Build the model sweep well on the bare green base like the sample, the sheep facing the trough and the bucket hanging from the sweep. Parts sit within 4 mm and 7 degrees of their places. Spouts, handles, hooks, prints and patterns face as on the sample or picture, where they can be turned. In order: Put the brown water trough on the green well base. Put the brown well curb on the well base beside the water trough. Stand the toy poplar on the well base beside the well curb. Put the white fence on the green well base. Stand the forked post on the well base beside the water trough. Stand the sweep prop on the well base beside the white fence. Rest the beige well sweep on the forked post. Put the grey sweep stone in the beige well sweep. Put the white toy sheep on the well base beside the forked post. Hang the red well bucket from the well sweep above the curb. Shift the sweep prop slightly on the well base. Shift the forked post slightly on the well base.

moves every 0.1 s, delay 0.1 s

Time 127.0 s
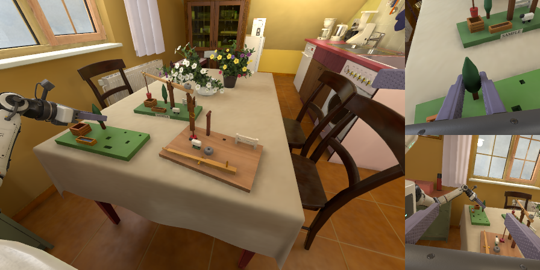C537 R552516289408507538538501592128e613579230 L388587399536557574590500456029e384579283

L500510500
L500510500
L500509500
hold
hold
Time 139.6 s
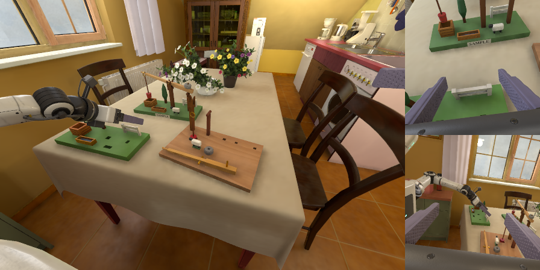C537 R552516289408507538538501592128e613579231 L426580387522562575596500471100e369530274

L541466496502502500460
L545469497502503500460
L547473497501504500500
L548476498502505500472e521529537
L550480499502505499500e526524538
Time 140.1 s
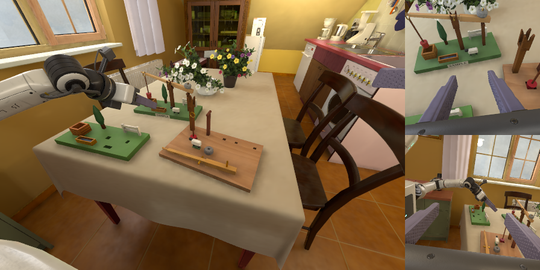C537 R552516289408507538538501592128e613579230 L447564384526561575594501467060e374541286

L552483500502504499500e533521540
L553489503501503499500e538518540
L551495507501503498500e540515535
L543502510
L534507511
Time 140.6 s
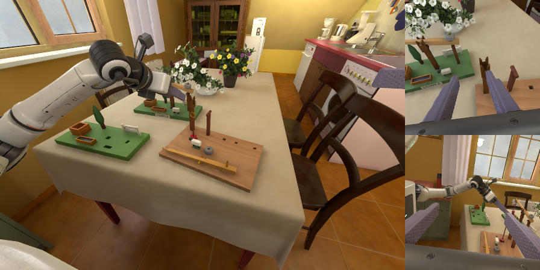C537 R552516289408507538538501592128e613579230 L477557386533558574591500459052e392552307

L521510510
L510509509
L503506505
hold
hold
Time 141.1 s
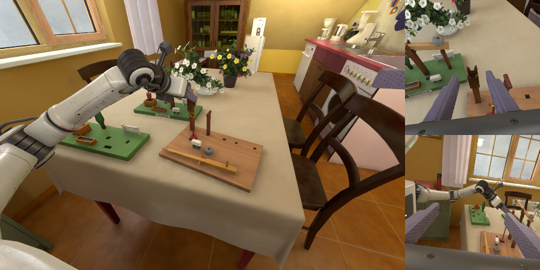C537 R552516289408507538538501592128e613579230 L485561391533558575591500459052e402556313

hold
L502506505
L505512510
L507517514
L507519515
L506517513
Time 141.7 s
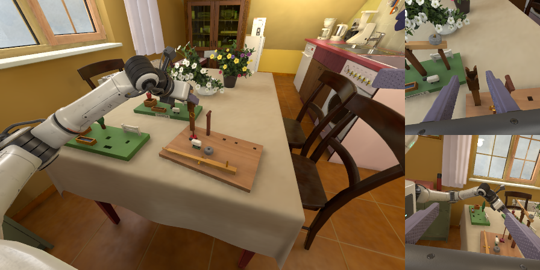C537 R552516289408507538538501592128e613579230 L487565394533558575591500459052e404558314

L503511509501500499460
L502505505501500499460
L501502502500500500460
L501501500500500500460
L500500500500500500471
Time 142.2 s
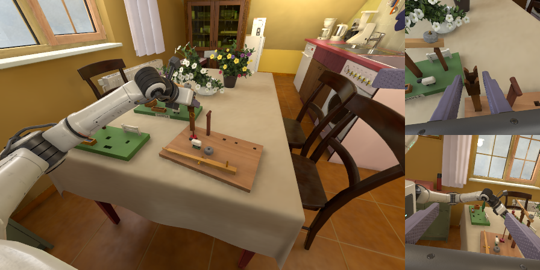C537 R552516289408507538538501592128e613579230 L489571399534557575591500459029e406561314

hold
hold
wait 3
L500492500
L499483500
L492472498
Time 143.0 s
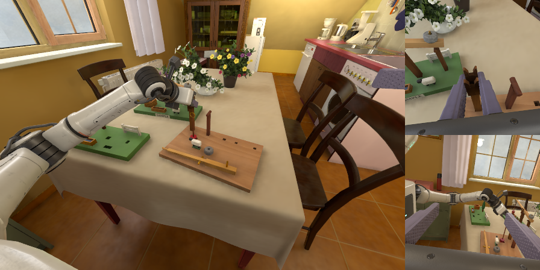C537 R552516289408507538538501592128e613579230 L489571399534557575591500459022e406560314

L483467496
L469470494500499500500
L457477492
L451483490500499500500
L450488490500498499500
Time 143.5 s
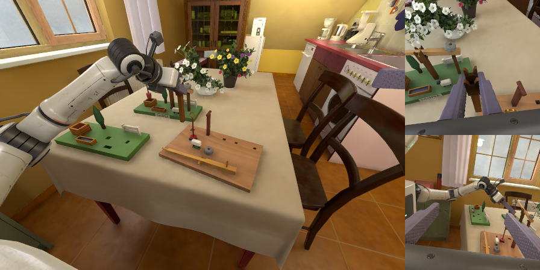C537 R553516289408507538538501592128e613579230 L476555396533557575592500460022e398554311

L449492491
L448495491500498499500
L449497490500497499500
L449498490
L448499490500498500500
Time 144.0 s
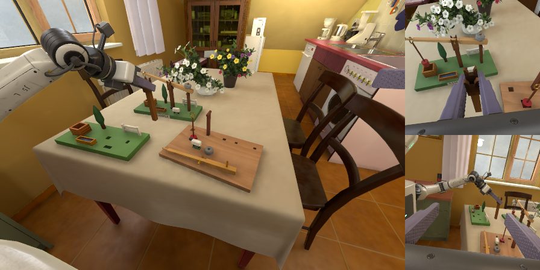C537 R553516289408507538538501592128e613579230 L448550391531556577593498464022e378544292

L447502490500497500500e479466451
L448506490499497501500e486471455
L448509491499497501500e491475459
L450514491499497501500e495480465
L453516492500497501500e497487471
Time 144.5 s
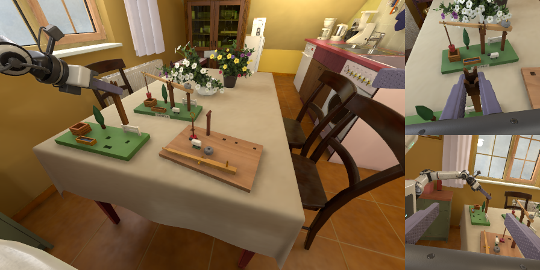C537 R552516289408507538538501592128e613579230 L419553385527557578595498468022e367527266

L462520494500498502500e498495480
L472522496500498501500
L485520498
L494515499
L498508499
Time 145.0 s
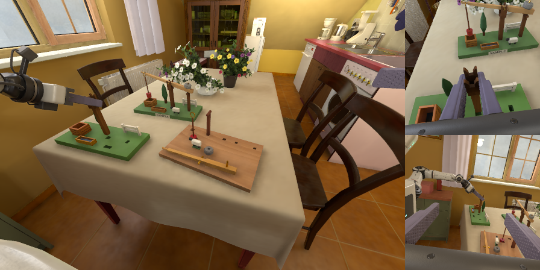C537 R552516289408507538538501592128e613579230 L401563382524556579596499471022e366524256

L500503499
hold
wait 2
L501501500
L501503501
L500505501
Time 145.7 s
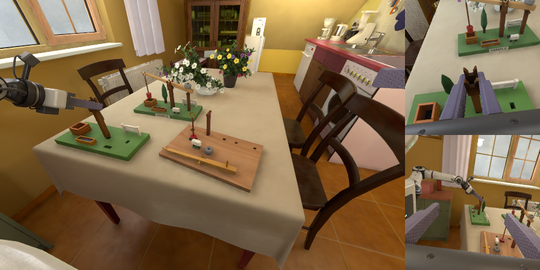C537 R552516289408507538538501592128e613579230 L401565382524557579596500472022e366523256

L500506500
L500506499
L500505500
L500507500
L500509501
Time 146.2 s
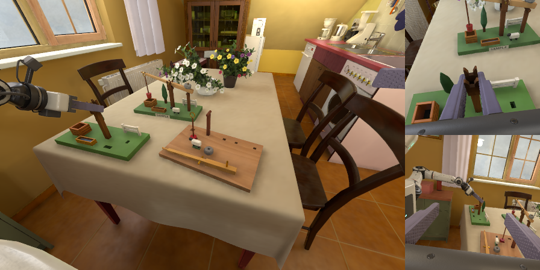C537 R552516289408507538538501592128e613579231 L401567382524556579596500472022e366523256

L500511501499500501500
L500513501
L500515500
L500515500
L500515501
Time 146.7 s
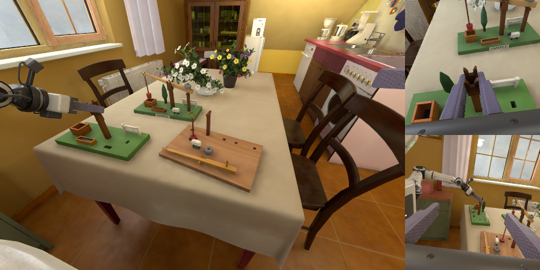C537 R552516289408507538538500592128e613579231 L401568382523556579596500472022e366523257

hold
hold
hold
L500515501
L500517501
L500519501
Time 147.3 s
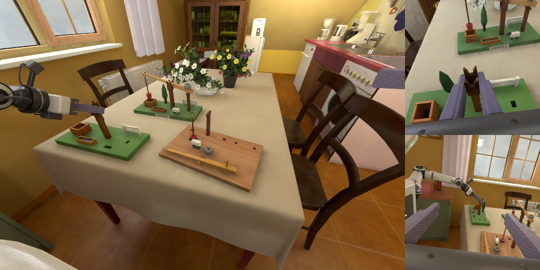C537 R552516289408507538538500592128e613579231 L401569382523556580596501472022e366523257

L500520501
L500519501
hold
hold
L500512502497500500500
L500507502
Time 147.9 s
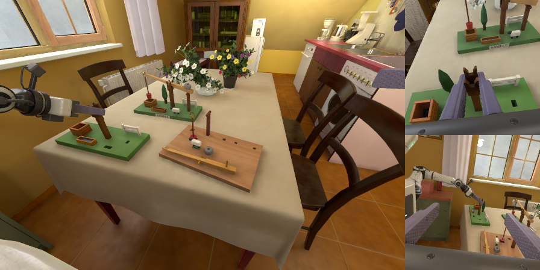C537 R552516289408507538538500592128e613579231 L401570382523556580596501472022e366523257

L500505501
L500502500
hold
hold
L500502500499500500517
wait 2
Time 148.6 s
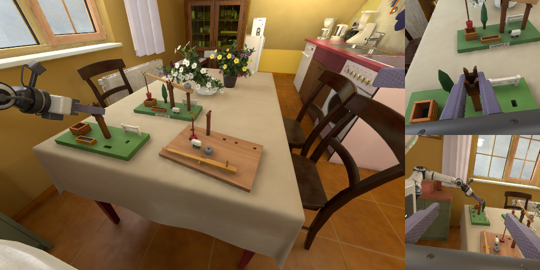C537 R552516289408507538538501592128e613579231 L401570382523557579596500472022e366523257

hold
hold
hold
L499492499
L499482497
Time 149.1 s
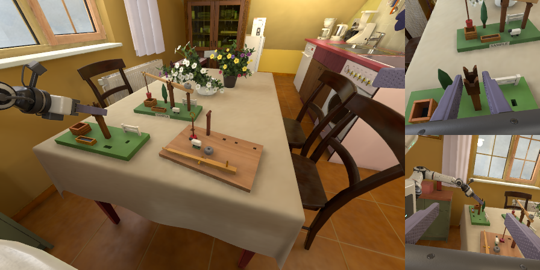C537 R552516289408507538538501592128e613579230 L401570382523558578596500472039e367523257

L499470495
L502464493
L515467491499500500500e500498498
L531477490499500500487
L543489491499500501500
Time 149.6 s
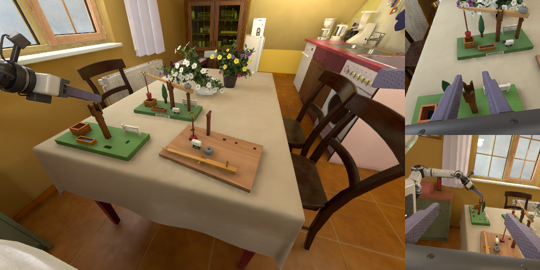C537 R552516289408507538538501592128e613579230 L405554378523558578596500472039e367522255

L550498491498500502500
L552505492
L552509493499502500500
L552513494499503500500
L552516495499503500500
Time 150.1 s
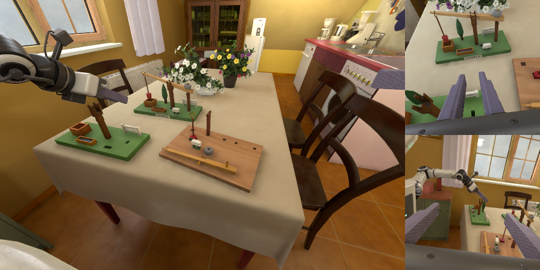C537 R552516289408507538538501592128e613579230 L433555374522561576596501471026e368523265

L551518495500503500500
L550519494500503500500
L550519493500503499500
L550519493501503499500
L550520492501502499500e533540537
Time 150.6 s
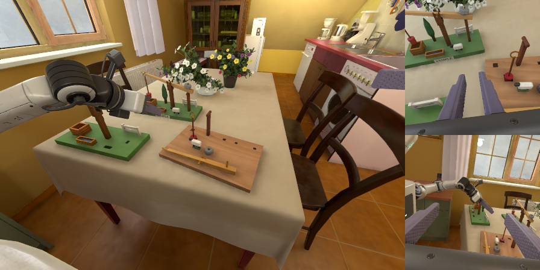C537 R552516289408507538538501592128e613579230 L460565371526561575594501466026e376545289

L550520491501502498500
L550519493
L549520497501501499500
L547519506502501499500
L544517514
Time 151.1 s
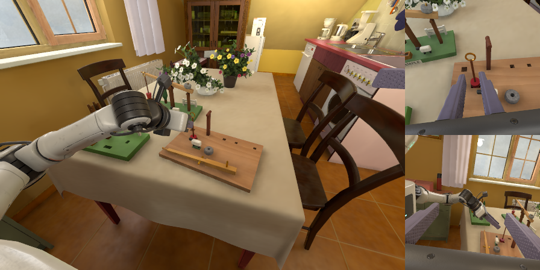C537 R552516289408507538538501592128e613579230 L488576368529559575593500464026e397565307

L535515520501501500500
L524513523
L513511520
L507509514
L502505507
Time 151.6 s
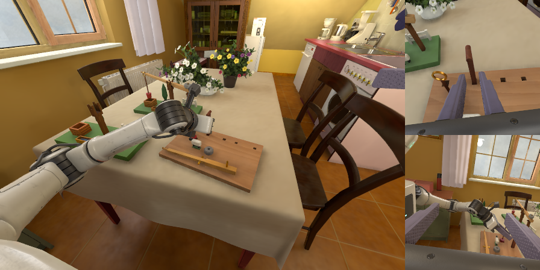C537 R552516289408507538538501592128e613579230 L502583378530558576593500463026e413572313

hold
hold
hold
L502504506
L505509513
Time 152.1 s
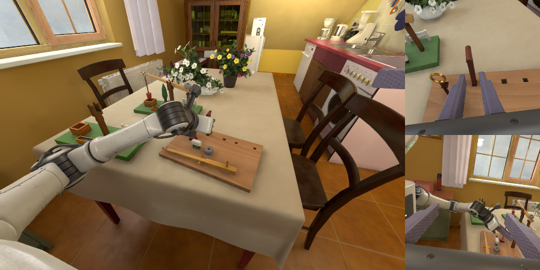C537 R552516289408507538538501592128e613579230 L502584379530558576593500463026e414573313

L508514518501500499500
L508515519
L506513516
L504508511500500500474
L502504506
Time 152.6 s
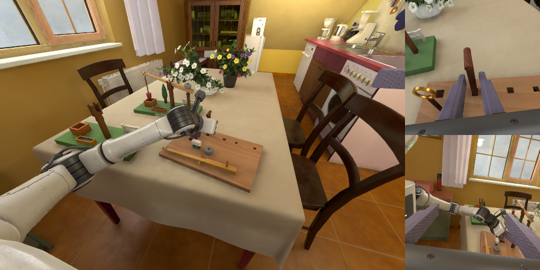C537 R552516289408507538538501592128e613579230 L506591389531557576593500463026e417575313

L501501503
L501501501
hold
L500500500
hold
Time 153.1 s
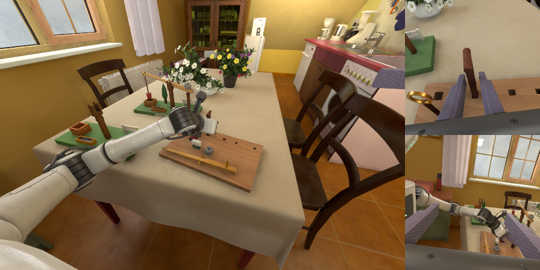C537 R552516289408507538538501592128e613579230 L507592390531557576593500463026e418576314

hold
hold
hold
L500492500
L500482500
L500470499
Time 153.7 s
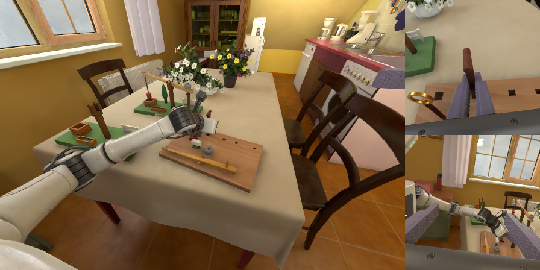C537 R552516289408507538538501592128e613579230 L507591390531557576593500463010e419575314

L500462495
L499458486499498500500e505481510
L497458476498498500500
L495462468498497500500
L491466464497497500500
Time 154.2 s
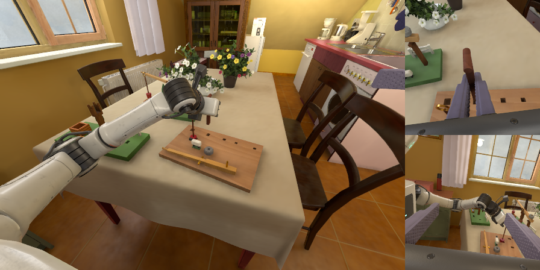C537 R552516289408507538538501592128e613579230 L506571384530558576593499464010e421567318

L482471465e490480504
L471476468498500500500e473478498
L461483475498502499500e461484489
L455488482
L451494488499503500500
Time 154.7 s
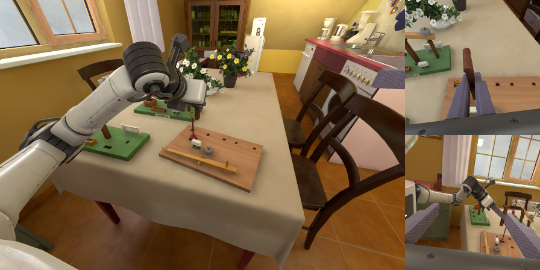C537 R552516289408507538538501592128e613579230 L494556366529560575594497466010e412557318

L449497492499503500500
L448500496499502500500
L449503500
L452506505500499500500
L456509509500498500500e461439435
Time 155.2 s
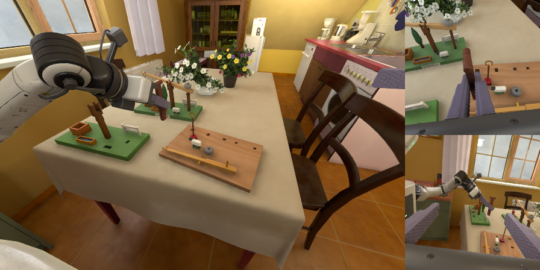C537 R553516289408507538538501592128e613579230 L466554362532560573592496462010e380549295

L457513512500497500500e476442441
L455518515501496499500e487459451
L456523516502496500500e494472464
L458528515502497501500e498481475
L462533513502497501500
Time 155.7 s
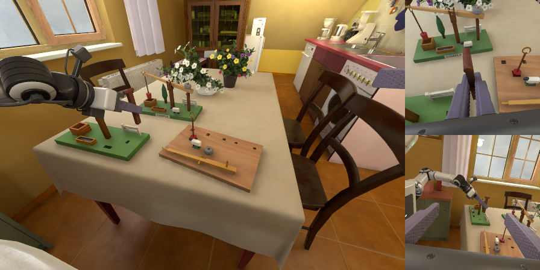C537 R553516289408507538538501592128e613579230 L442563369529559575594496467010e368523267

L466536512503497501500
L473535509502497502500
L481532506501498501500
L489525504501499501500
L495518502
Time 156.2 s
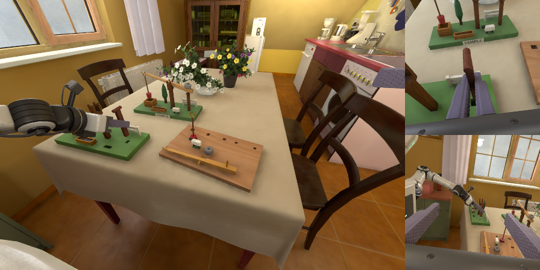C537 R552516289408507538538501592128e613579230 L425581375524557579596499472010e368522263

L499509501
L500504500
hold
hold
hold
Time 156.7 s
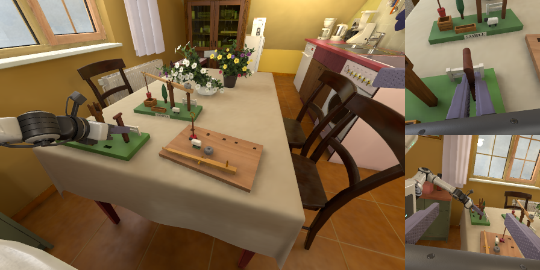C537 R552516289408507538538501592128e613579230 L424587375523557579596500472010e367524264

hold
L500502500
L500504500499500500500
L500505500
L500505499
L500505500
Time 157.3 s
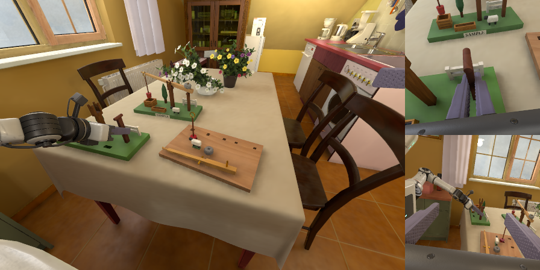C537 R552516289408507538538501592128e613579230 L424588375523557579596500472010e367525264

L500506500
L500506500
L500506500
L500507500
L500507500
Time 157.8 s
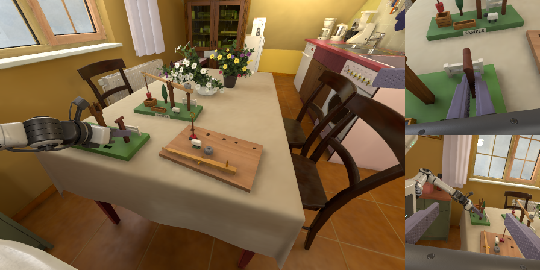C537 R552516289408507538538501592128e613579231 L424591375523557579596500472010e367526265

L500507500
L500506500
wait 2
L500503500
L500501500499500500518
L500500500
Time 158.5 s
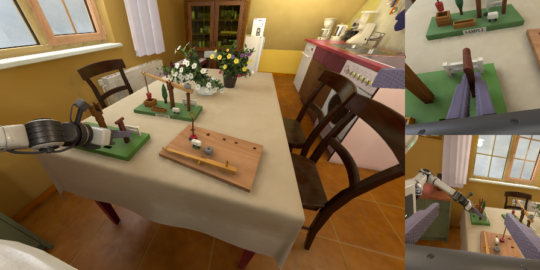C537 R552516289408507538538501592128e613579231 L424592375523557579596500472010e367527265

hold
hold
hold
hold
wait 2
L498499492
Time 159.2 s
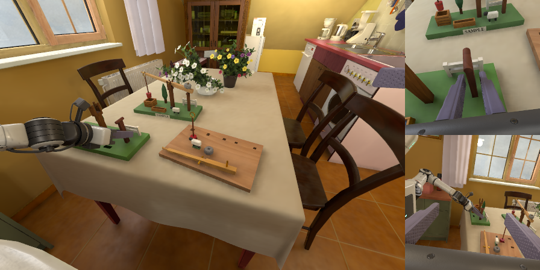C537 R552516289408507538538501592128e613579230 L424592375523557578596500472028e367526265

L495498483
L494496473
L498495466500502501500
L513497463500507503500
L530500465499512504520
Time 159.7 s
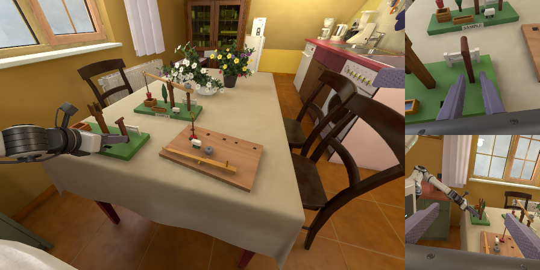C537 R552516289408507538538501592128e613579230 L422590364524557578596501471028e367521255

L541502470499515505500e504488502
L547503476499516506500
L550503481498517506500
L552503486498517505500
L552502491499517504500
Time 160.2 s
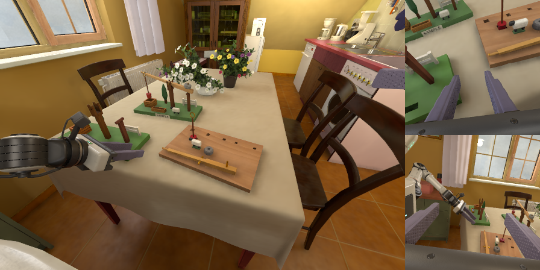C537 R552516289408507538538501592128e613579230 L444591349538562569584509446048e368517257

L552501496499518504500
L550500499498518504500
L548500501498517504500
L544498502498517503500
L540497503498517503500
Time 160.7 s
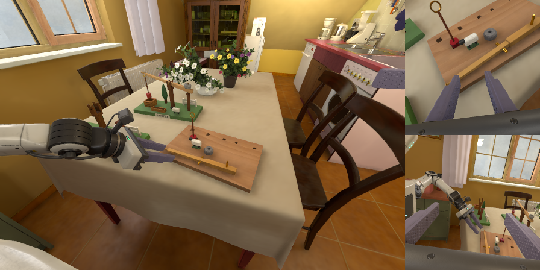C537 R552516289408507538538501592128e613579230 L472591347552568552561513422048e371532279

L534496502498517504500
L529495501498517504500
L524494500497517504500
L520494498497517505500
L518493496498517504500
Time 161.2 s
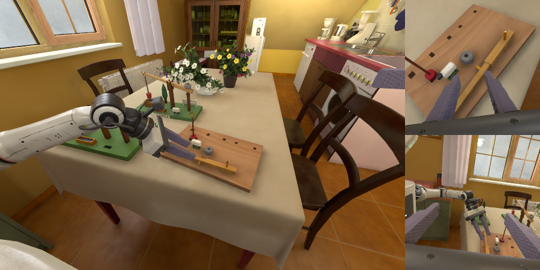C537 R552516289408507538538501592128e613579230 L490589348561574529532511406048e383558296

L516493496498517504500
L514493496497517504500
L513493495497517504500
L512493494498517505500
L512493494498517505500
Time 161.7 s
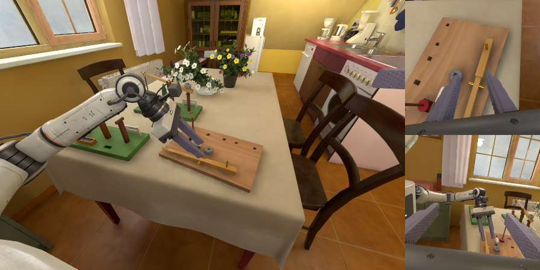C537 R552516289408507538538501592128e613579230 L499585345560580505498507400048e398563309

L513495494497516504500
L512497494497516504500
L511499495498514503500
L510501495499511503500
L508505496499507502500
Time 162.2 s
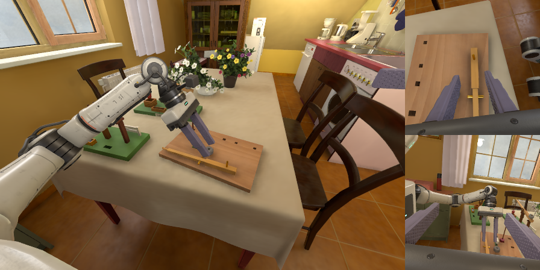C537 R552516289408507538538501592128e613579230 L505583342552584483468501405048e414561318

L507508497499504501500
L504506498
L501502500
L500500501501500500500
hold
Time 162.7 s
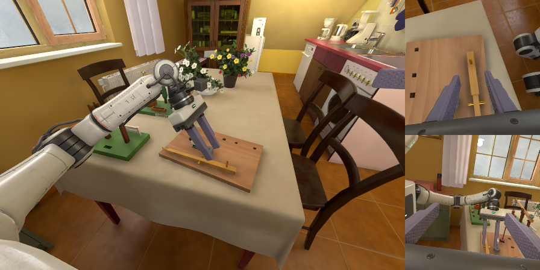C537 R552516289408507538538501592128e613579230 L508585340549585479460500408048e418562319

L501501500500500500500
L503507498
L506515497
L508521496
L510524496
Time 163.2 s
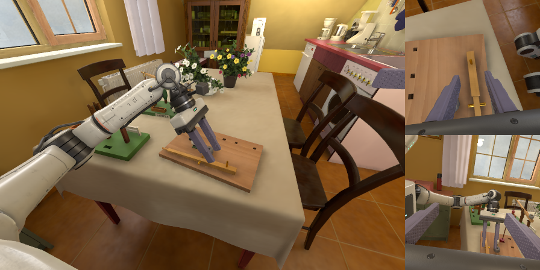C537 R552516289408507538538501592128e613579230 L509589340549585479460500408048e419563319

L508520496
L506513498500500500462
L503508499
hold
L500501500
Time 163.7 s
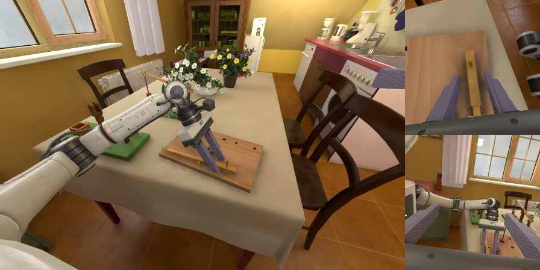C537 R552516289408507538538501592128e613579230 L513598338548585479460500408037e420567318

hold
hold
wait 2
L499492500
L497482501
L489472505501500500500
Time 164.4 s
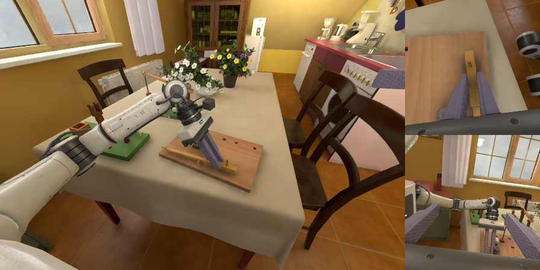C537 R552516289408507538538501592128e613579230 L513596338549585479460500408017e420567318

L478468509502499501500
L468468514502498501500
L460472517503497501500
L456475519503497501500
L455476519503497501500
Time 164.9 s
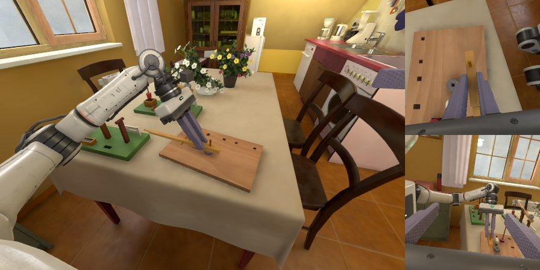C537 R553516289408507538538501592128e613579230 L497579345548586484464504407017e412559318

L455479520504497502500
L454480520505496503500
L453481520504496504500e479479491
L453481520504497504500e480475491
L452481519502498505500e484477491
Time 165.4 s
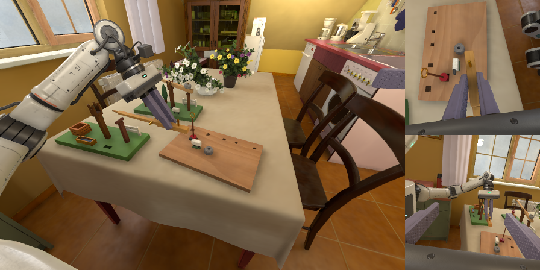C537 R552516289408507538538501592128e613579230 L471568356545589494470509405017e400550313

L452481517501498505500e489477494
Re500500499 L452482516499498506500e493475495
L452482514498499506500e498474498
L454484513498500505500e499475497
L457488513498500505500e500471496
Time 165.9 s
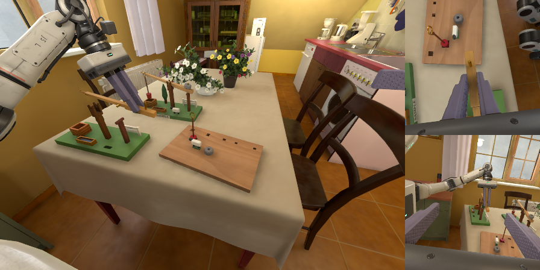C537 R552516289408507538538501592128e613579230 L445558365537593494471505404017e395537310

L456492514499500506500e501469495
L452496515499500506500e505471497
L455504514499499505500e505480497
L464513511500499504500e502493499
L478518508e499502499
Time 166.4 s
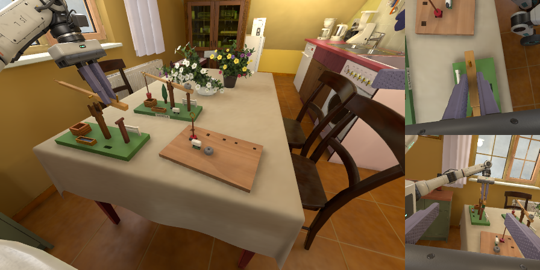C537 R552516289408507538538501592128e613579230 L420556372530595491472500404017e396522309

L490517504
L497511501
L500505500
hold
hold
